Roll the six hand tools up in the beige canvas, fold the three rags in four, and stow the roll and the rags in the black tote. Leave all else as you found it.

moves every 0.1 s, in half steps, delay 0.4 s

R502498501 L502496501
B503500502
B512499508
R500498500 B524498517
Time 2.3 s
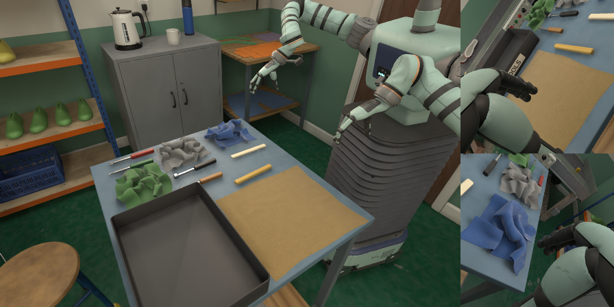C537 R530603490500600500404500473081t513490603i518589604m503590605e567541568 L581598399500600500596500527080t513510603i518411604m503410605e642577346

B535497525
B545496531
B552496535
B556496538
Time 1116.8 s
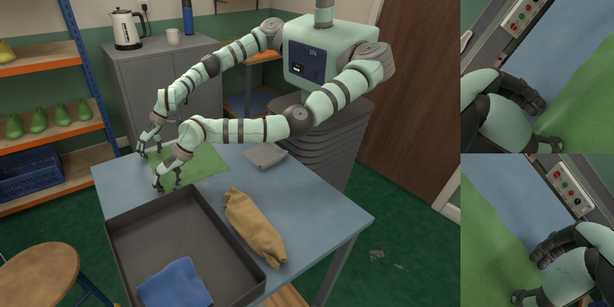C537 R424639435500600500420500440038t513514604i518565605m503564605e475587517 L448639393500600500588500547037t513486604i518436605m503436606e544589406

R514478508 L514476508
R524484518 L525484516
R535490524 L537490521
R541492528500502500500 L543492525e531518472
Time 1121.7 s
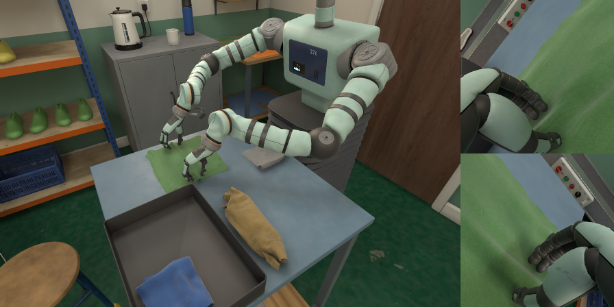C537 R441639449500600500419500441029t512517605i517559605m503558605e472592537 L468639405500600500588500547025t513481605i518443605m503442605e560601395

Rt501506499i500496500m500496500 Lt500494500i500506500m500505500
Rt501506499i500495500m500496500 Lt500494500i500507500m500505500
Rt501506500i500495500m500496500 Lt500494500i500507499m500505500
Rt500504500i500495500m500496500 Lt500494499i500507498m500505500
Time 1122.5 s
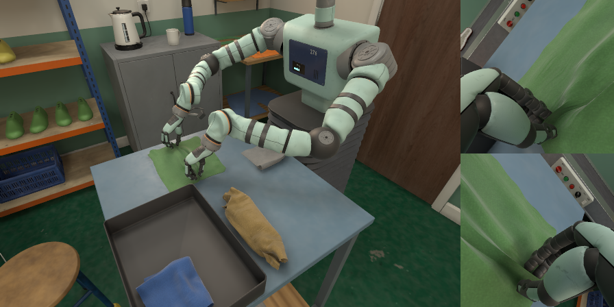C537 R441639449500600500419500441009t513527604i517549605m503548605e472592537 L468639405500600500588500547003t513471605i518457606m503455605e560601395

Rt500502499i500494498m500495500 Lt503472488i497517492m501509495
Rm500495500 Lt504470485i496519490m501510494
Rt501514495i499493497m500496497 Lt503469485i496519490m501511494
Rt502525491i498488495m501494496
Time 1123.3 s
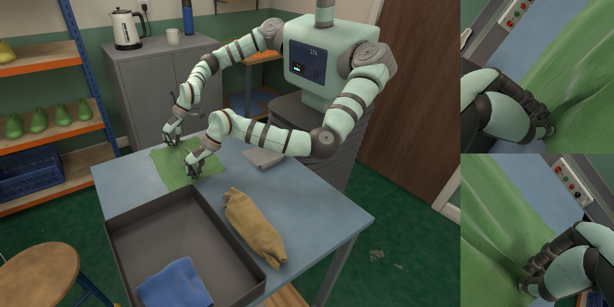C537 R441639449500600500419500441000t513528605i518541605m503541606e472592536 L468639405500600500588500547000t513468605i518458605m505458606e560600395

hold
hold
hold
hold
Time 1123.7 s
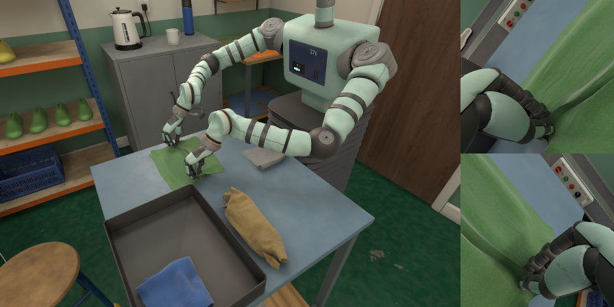C537 R441639449500600500419500441000t513531605i518542605m504543606e472592537 L468639405500600500588500547000t513467605i518458605m503460605e560601395

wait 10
R502502501
L502498501
R502500501
hold
hold
hold
R502492501 L503490499
R502484501 L503480499
R502474501 L502472501
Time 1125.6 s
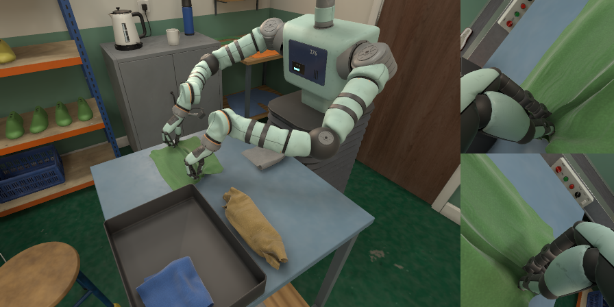C537 R441639449500600500419500441000t513530605i518541605m504543606e472592537 L468639405500600500588500547000t512467605i518458605m502461604e560601395

R503468502 L502470501
R503466502 L502468501
R502468501 L502468501
R502474501 L502474501
R503480499 L502480501
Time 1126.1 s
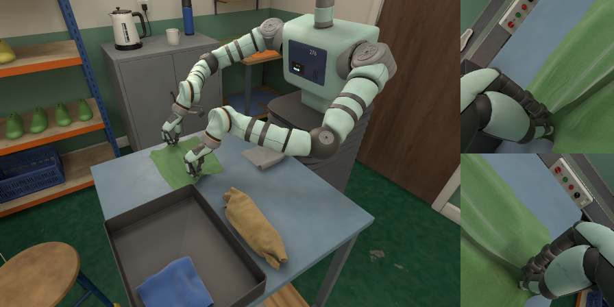C537 R441636449500600500419500441000t513530605i518541605m504543606e472591537 L468636405500600500588500547000t512467605i518458605m502461604e560600395

hold
hold
hold
R502488501 L503486502499500502500
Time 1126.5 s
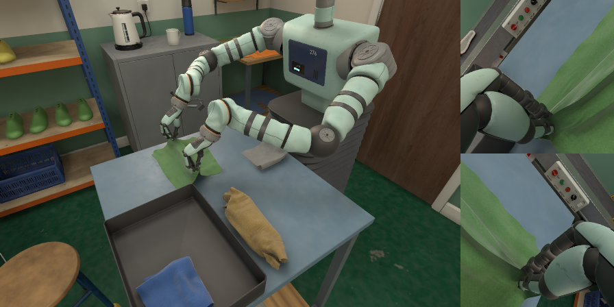C537 R441630449500600500419500441000t513530605i518541605m504543606e471588537 L467630405500600500588500547000t512467605i518458605m502461604e559597394

R501476503499500502500 L503476502
R501464503498500503500 L502464501498500503500e495482492
R501456503497500505500 L502456501497500505500
R501448503497500505500 L502448501497500505500
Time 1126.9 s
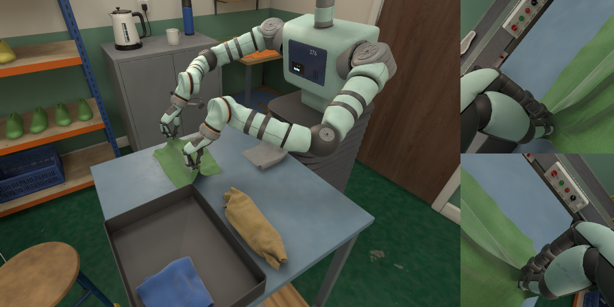C537 R441629449500600500419500441000t513530605i518541605m504543606e471587537 L467629405500600500588500547000t512467605i518458605m502461604e559597394

R499444502497500505500 L502446504497500505500
R499446502497500505500 L502446504497500505500
R499446502497500505500 L502444501497500505500
R501448503498500503500 L502448501498500503500
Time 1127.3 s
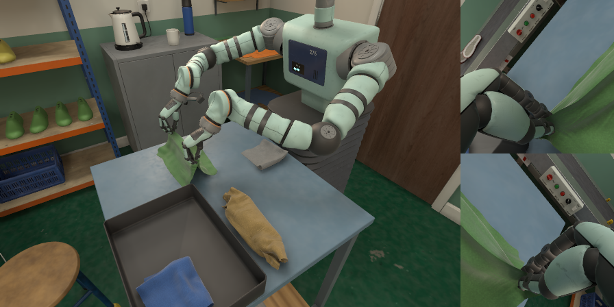C537 R441623449497600498419497441000t513530605i518541605m504543606e470585538 L467622405497600498588503547000t512467605i518458605m502461604e559594392

R500454504498500503500e493474500 L502454501498500503500
R501464503498500503500 L502464501498500503500
R502474501 L502474501
R502484501 L502484501499500502500
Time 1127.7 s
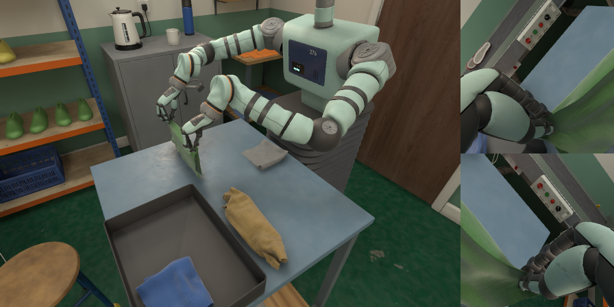C537 R440611449494600496419492441000t513530605i518541605m504543606e468580539 L467611406493600496588508547000t512467605i518458605m502461604e557590391

hold
L503498502
hold
hold
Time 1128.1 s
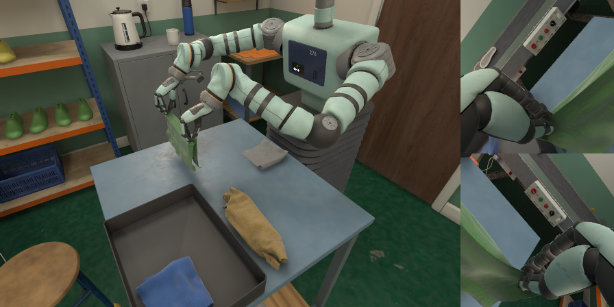C537 R440603449492599494420490441000t513530605i518541605m504543606e467575539 L467603406491600495588510547000t512467605i518458605m502461604e556587390

R502496501499500502500
hold
hold
hold
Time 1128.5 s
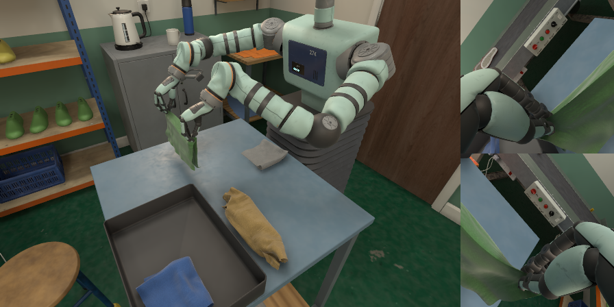C537 R440603450492600494420490441000t513530605i518541605m504543606e467575539 L467603406491599495588511547000t512467605i518458605m502461604e556587390

hold
hold
hold
hold
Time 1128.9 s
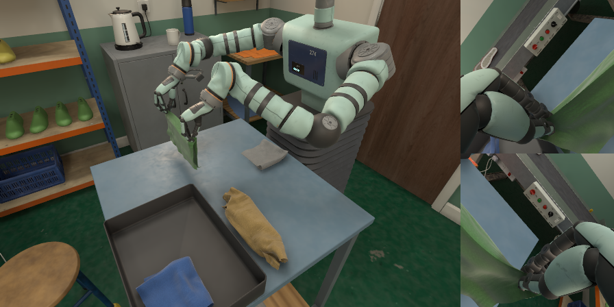C537 R440603450491599494420489442000t513530605i518541605m504543606e467575540 L467603406491599495588511547000t512467605i518458605m502461604e556587390

hold
hold
hold
hold
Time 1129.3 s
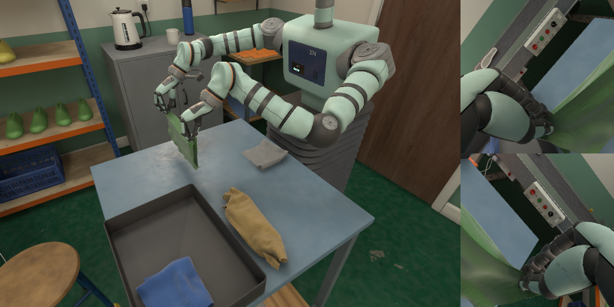C537 R440603450491599494420489442000t513530605i518541605m504543606e467575540 L467603406491599495588511547000t512467605i518458605m502461604e556587390

hold
hold
hold
hold
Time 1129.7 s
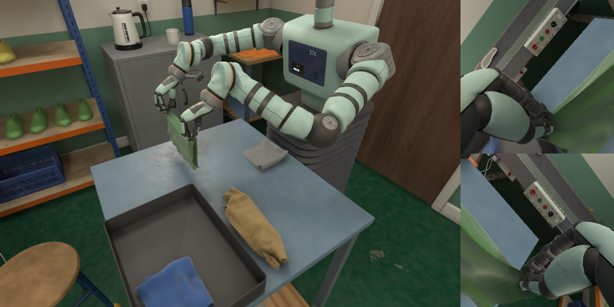C537 R440603450491599494420489442000t513530605i518541605m504543606e467575540 L467603406491599495588511547000t512467605i518458605m502461604e556587390

hold
hold
hold
hold
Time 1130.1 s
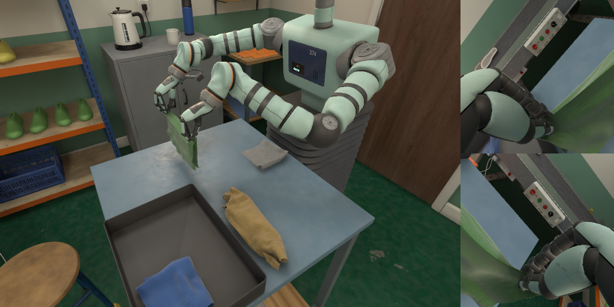C537 R440603450491599494420489442000t513530605i518541605m504543606e467575540 L467603406491599495588511547000t512467605i518458605m502461604e556587390

hold
hold
R510498506 L511496505
R519498512 L520496510
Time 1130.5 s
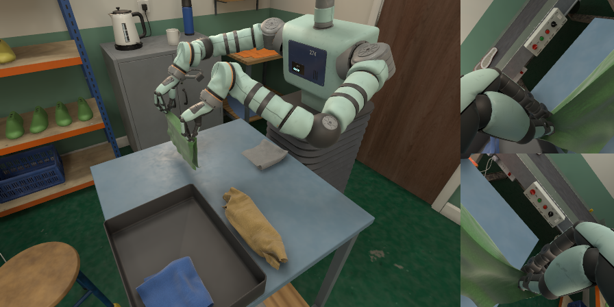C537 R440603450491599494420489442000t513530605i518541605m504543606e467575540 L467603406491599495588511547000t512467605i518458605m502461604e556587390

R529496518 L529496518
R537496523 L537496523
R546496529 L546496529
R551496532 L551498532
R553496533 L553498533
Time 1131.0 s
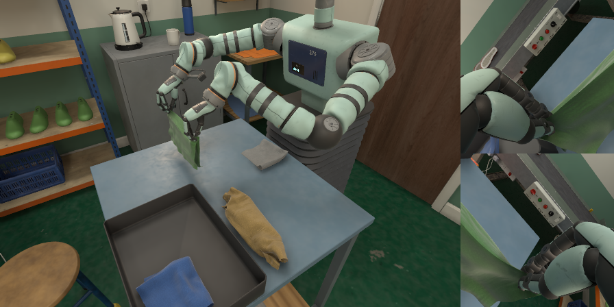C537 R442603451491599494420489442000t513530605i518541605m504543606e467575541 L469603407491599495588511547000t512467605i518458605m502461604e557587390

R551498532 L551498532
R548498532503500499500 L549498531
R546500531 L546500531502500497500
R542506526502500497500 L541506528
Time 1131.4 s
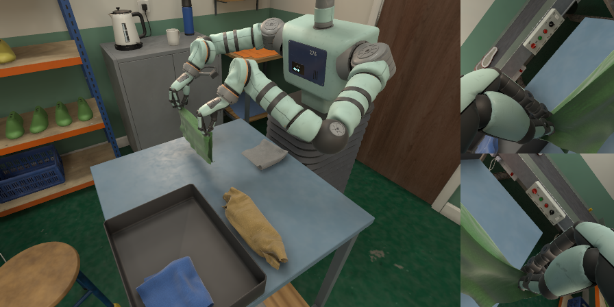C537 R452603458491599494420489442000t513530605i518541605m504543606e467575547 L479603414490599494588511546000t512467605i518458605m502461604e561590388

R536510525503500495500 L537510523501500494500
R531514522504500493500 L532514520504500493500
R529514518504500493500 L528514520504500493500
R524512515504500493500 L523512517503500495500
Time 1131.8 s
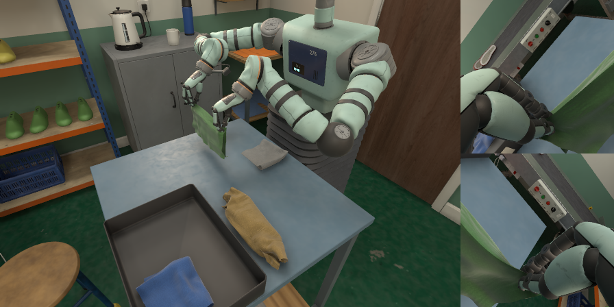C537 R462604464491599494420489442000t513530605i518541605m504543606e467574552 L490604421491599495588510547000t512467605i518458605m502461604e564591386

R517508511 L517506511502500497500
R508502505 L510502506
R503498502 L505500503501500498500
hold
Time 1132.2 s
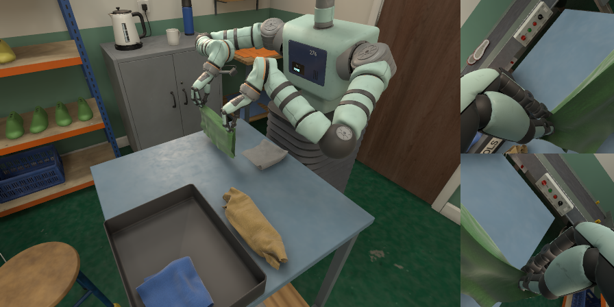C537 R469608469496600497419495441000t513530605i518541605m504543606e468574555 L497607425496600498588505547000t512467605i518458605m502461604e566592385

hold
hold
hold
hold
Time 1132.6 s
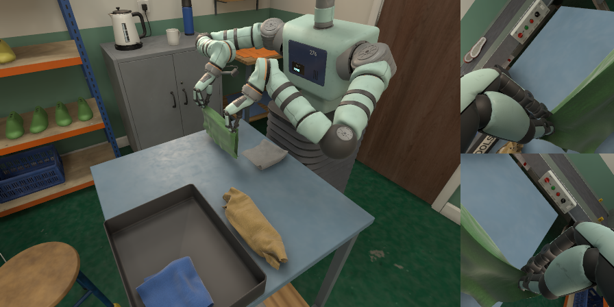C537 R470608470497600498419496441000t513530605i518541605m504543606e468574556 L498608426497600498588504547000t512467605i518458605m502461604e566592385

hold
hold
hold
hold
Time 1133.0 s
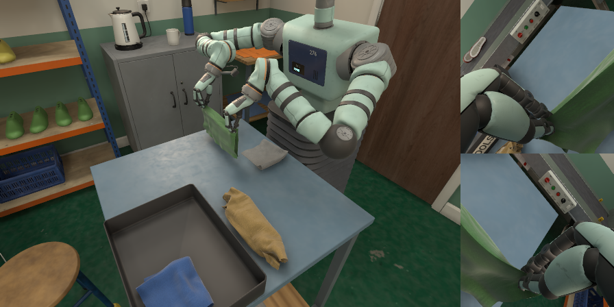C537 R470608470497600498419496441000t513530605i518541605m504543606e468574556 L498608426497600499588503547000t512467605i518458605m502461604e566592385

hold
R497502498502500497500 L497502498501500498500
R490510494503500495500 L489510491503500495500
R482518487505500492500 L482518487505500492500
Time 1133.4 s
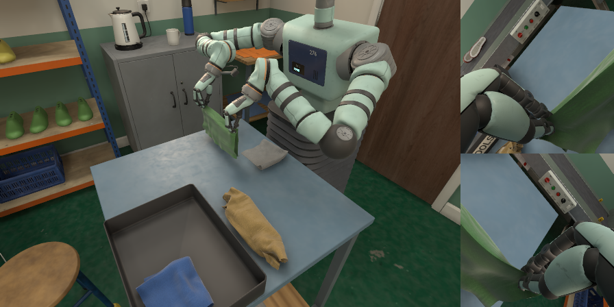C537 R470608470497600498419496441000t513530605i518541605m504543606e468574556 L498608426497600498588503547000t512467605i518458605m502461604e566592385

R477524483506500490500 L476522485506500490500
R475524484506500490500 L475524484506500490500
R475526484506500490500 L475526484506500490500
R473526483506500490500 L475526484506500490500
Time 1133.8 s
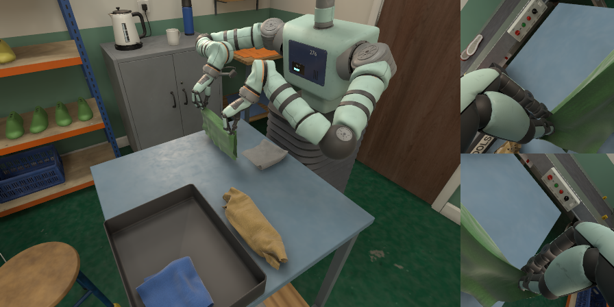C537 R468610469500600500419500441000t513530605i518541605m504543606e468575555 L496610425500600500588500547000t512467605i518458605m502461604e566593386

R473526483507500488500 L476526482506500490500
R475526484507500488500 L474524481507500488500
R476526482506500490500 L473524483507500488500
R476522485505500492500 L476524485506500490500
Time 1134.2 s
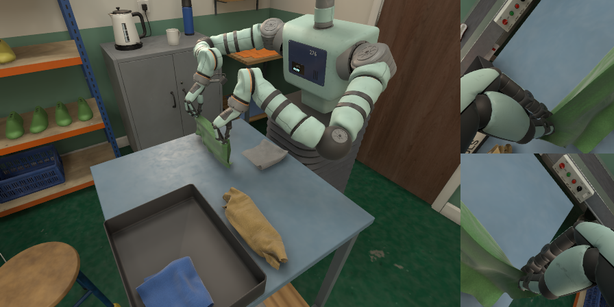C537 R462618465510599506420511442000t513530605i518541605m504543606e468579550 L489618421510599506588489546000t512467605i518458606m502461604e564595388

R478520486505500492500 L480522487507500493500
R480520487506500490500 L481520486505500492500
R481520486505500492500 L481518486505500492500
R478520486505500492500 L478518486505500492500
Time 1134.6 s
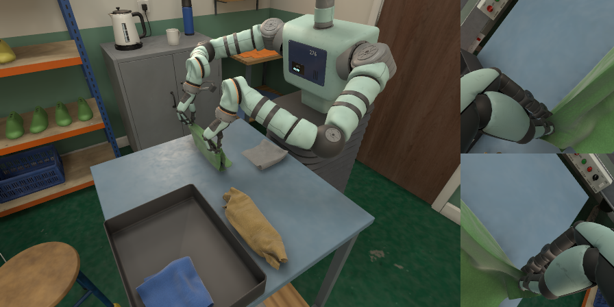C537 R457623461518598511421521442000t513530605i518541605m504543606e468581546 L484623418518598511586479546000t512467605i518458606m502461604e561596391

R480520487505500492500 L478520486505500492500
R480518487505500492500 L480520487505500492500
R480518487505500492500 L480520487505500492500
R481520486505500492500 L481520486505500492500
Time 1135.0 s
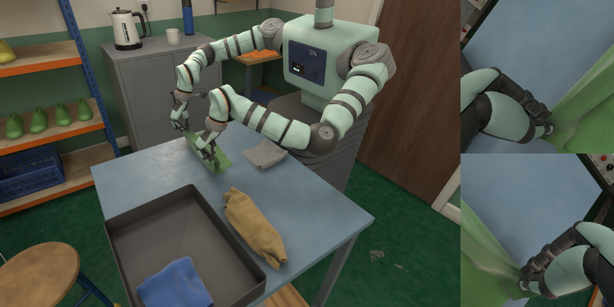C537 R452628458525596515423529443000t513531605i518541605m504543606e469583540 L479628414525595516585470544000t512467605i518458606m502461604e558596394

R481520486505500492500 L482518487505500492500
R483514489506500494500 L483514489504500493500
R488510493505500496500 L488510493503500495500
L495504497
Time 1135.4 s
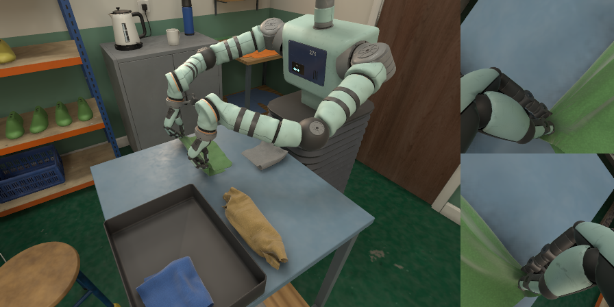C537 R447633455532593520426538445000t513531605i518541605m504543606e470584533 L474633411533592520582462543000t512467605i518458606m502461604e553594398

hold
R502496501
hold
hold
